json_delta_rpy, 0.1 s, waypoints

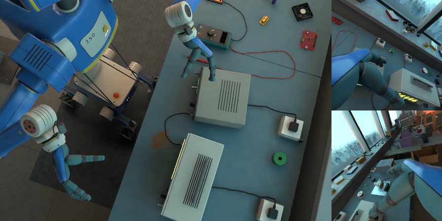R 454 -454 467, 85 19 -49, 19 -98 -6, 96, tips 15 -12 123, 21 106 124, 4 106 125. L 566 10 346, 32 -85 -42, -75 -49 44, 96, tips 15 12 123, 21 -106 124, 4 -106 125. Base. Camera 650 -363 1374, -12 20 -97, 87 49 -1

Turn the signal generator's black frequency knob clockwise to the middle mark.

{"right": {"position": {"x": 0.2, "y": -2.4, "z": -1.1}, "rotation": {"roll": 0.0, "pitch": -0.1, "yaw": 0.0}}, "left": {"position": {"x": 0.2, "y": -2.6, "z": 0.0}, "rotation": {"roll": -0.1, "pitch": 0.0, "yaw": 0.0}}, "base": {"forward": -0.6, "left": -51.8, "turn_left": 1.4}}
